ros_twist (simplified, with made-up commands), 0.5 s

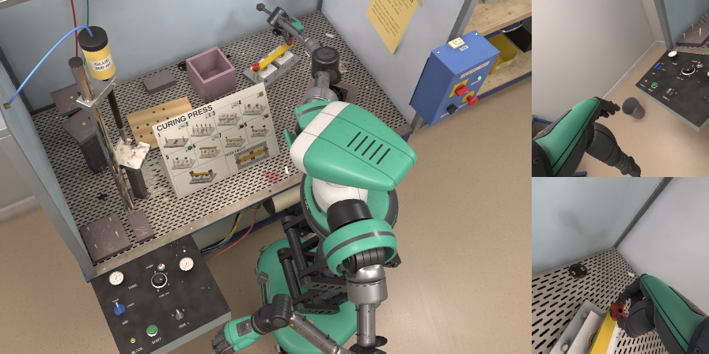R -78 -868 103, -1 -1 -100, -84 -55 1, 4, tips 3 33 122, 18 59 126, 6 45 63, -10 41 57, -22 41 51. L 410 313 255, 0 0 -100, -100 0 0, 96, tips 15 12 123, 21 -106 124, 4 -106 125, -13 -107 122, -28 -104 102. Base. Camera 490 709 1758, -16 -49 -86, -97 25 4

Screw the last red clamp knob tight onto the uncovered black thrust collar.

right_twist: {linear: {x: 0.000, y: 0.000, z: 0.000}, angular: {x: 0.00, y: 0.00, z: 0.00}}
right_gripper: {position: 0.020}
right_thumb: {thumb_x: 0.015, thumb_y: -0.029, thumb_z: 0.002}
right_index: {index_x: -0.003, index_y: 0.030, index_z: -0.002}
right_middle: {middle_x: 0.000, middle_y: -0.001, middle_z: 0.010}
right_ring: {ring_x: -0.002, ring_y: -0.002, ring_z: 0.008}
right_little: {little_x: -0.001, little_y: 0.001, little_z: 0.004}
left_twist: {linear: {x: 0.000, y: 0.000, z: 0.000}, angular: {x: 0.00, y: 0.00, z: 0.00}}
left_gripper: {position: 0.096}
left_thumb: {thumb_x: 0.000, thumb_y: 0.000, thumb_z: 0.000}
left_index: {index_x: 0.000, index_y: 0.000, index_z: 0.000}
left_middle: {middle_x: 0.000, middle_y: 0.000, middle_z: 0.000}
left_ring: {ring_x: 0.000, ring_y: 0.000, ring_z: 0.000}
left_little: {little_x: 0.000, little_y: 0.000, little_z: 0.000}
cmd_vel: {linear: {x: 0.000, y: 0.000}, angular: {z: 0.000}}
